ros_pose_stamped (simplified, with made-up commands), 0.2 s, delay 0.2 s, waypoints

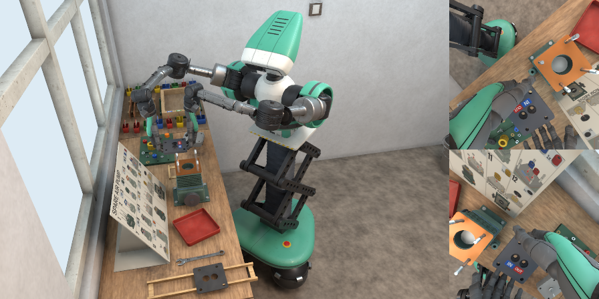R 507 -213 216, -61 49 -62, 48 -39 -78, 11, tips 69 88 86, 29 110 119, 5 116 127, -18 111 120, -41 93 105. L 485 -190 216, 62 -49 -62, 48 -39 79, 10, tips 69 -88 87, 29 -110 119, 5 -116 126, -19 -111 120, -42 -93 104. Base. Camera 1342 870 1057, -61 -56 -56, -66 75 -4
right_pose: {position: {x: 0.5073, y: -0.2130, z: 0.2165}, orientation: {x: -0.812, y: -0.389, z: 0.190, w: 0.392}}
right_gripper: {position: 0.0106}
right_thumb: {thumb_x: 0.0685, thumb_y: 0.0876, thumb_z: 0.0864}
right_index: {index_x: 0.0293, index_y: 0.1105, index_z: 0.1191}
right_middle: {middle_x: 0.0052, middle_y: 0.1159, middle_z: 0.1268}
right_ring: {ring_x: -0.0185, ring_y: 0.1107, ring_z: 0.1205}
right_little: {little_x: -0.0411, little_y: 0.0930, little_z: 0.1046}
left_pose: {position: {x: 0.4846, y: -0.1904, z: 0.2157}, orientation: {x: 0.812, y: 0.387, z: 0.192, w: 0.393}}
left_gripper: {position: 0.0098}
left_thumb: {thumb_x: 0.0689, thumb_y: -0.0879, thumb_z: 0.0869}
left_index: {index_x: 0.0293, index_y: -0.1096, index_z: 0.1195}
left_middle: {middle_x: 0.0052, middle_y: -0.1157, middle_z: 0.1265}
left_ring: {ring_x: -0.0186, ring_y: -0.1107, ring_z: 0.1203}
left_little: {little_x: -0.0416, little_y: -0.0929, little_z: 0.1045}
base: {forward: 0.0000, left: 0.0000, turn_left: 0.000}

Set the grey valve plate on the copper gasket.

right_pose: {position: {x: 0.5141, y: -0.1616, z: 0.2878}, orientation: {x: -0.802, y: -0.388, z: 0.200, w: 0.408}}
right_gripper: {position: 0.0000}
right_thumb: {thumb_x: 0.0692, thumb_y: 0.0877, thumb_z: 0.0870}
right_index: {index_x: 0.0283, index_y: 0.0956, index_z: 0.1231}
right_middle: {middle_x: 0.0047, middle_y: 0.1124, middle_z: 0.1284}
right_ring: {ring_x: -0.0166, ring_y: 0.0946, ring_z: 0.1255}
right_little: {little_x: -0.0410, little_y: 0.0925, little_z: 0.1049}
left_pose: {position: {x: 0.5067, y: -0.1502, z: 0.2901}, orientation: {x: 0.801, y: 0.391, z: 0.204, w: 0.405}}
left_gripper: {position: 0.0002}
left_thumb: {thumb_x: 0.0683, thumb_y: -0.0872, thumb_z: 0.0869}
left_index: {index_x: 0.0277, index_y: -0.0962, index_z: 0.1232}
left_middle: {middle_x: 0.0064, middle_y: -0.1128, middle_z: 0.1280}
left_ring: {ring_x: -0.0176, ring_y: -0.0907, ring_z: 0.1253}
left_little: {little_x: -0.0415, little_y: -0.0928, little_z: 0.1051}
base: {forward: -0.0002, left: -0.0004, turn_left: 0.000}
